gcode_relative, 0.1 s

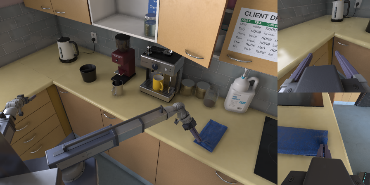R 112 -919 935, -58 -44 -69, -60 80 0, 3. L 680 170 991, 89 0 -46, 0 -100 0, 80. Camera -498 -420 1906, 75 -15 -65, -20 -98 0

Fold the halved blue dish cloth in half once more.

T1 G91 G1 X-0.8 Y0.8 Z-0.4 A0.0 B0.0 C0.0 S0.4
